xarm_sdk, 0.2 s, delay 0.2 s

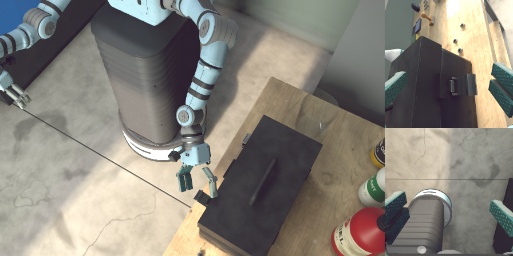R 553 -212 76, 0 0 -100, 0 -100 0, 120. L 542 549 145, 65 53 -54, -2 -71 -71, 120. Camera 840 708 1206, -39 -24 -89, -51 86 0
right.set_servo_cartesian([552.7, -211.9, 75.9, 180.0, 0.0, 0.0])
right.set_gripper_position(850)
left.set_servo_cartesian([542.3, 549.0, 144.7, -127.7, -27.0, -31.9])
left.set_gripper_position(847)

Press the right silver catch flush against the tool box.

right.set_servo_cartesian([552.7, -211.9, 75.8, 180.0, 0.0, 0.0])
left.set_servo_cartesian([542.0, 577.1, 146.5, -126.6, -24.2, -30.2])
left.set_gripper_position(842)
